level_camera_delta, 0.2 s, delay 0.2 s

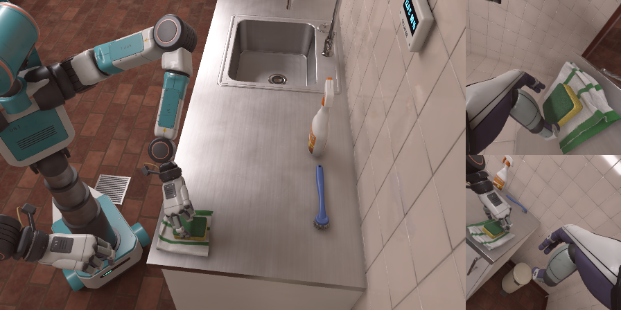R -307 838 367, 26 97 2, 96 -26 5, 39, tips 15 21 122, 24 75 123, 7 75 123, -9 32 78, -19 32 70. L -135 990 553, 44 89 -15, 7 13 99, 79, tips 15 -1 122, 24 -94 122, 6 -95 123, -8 -32 78, -18 -32 70. Camera 1052, 0 78 63, 100 0 0

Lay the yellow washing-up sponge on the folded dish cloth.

R500500500500500500499t500500500i500500500m500500500r500499499l500500500 L522424545501500500511t500506500i500495499m500495500r500500499l500500500
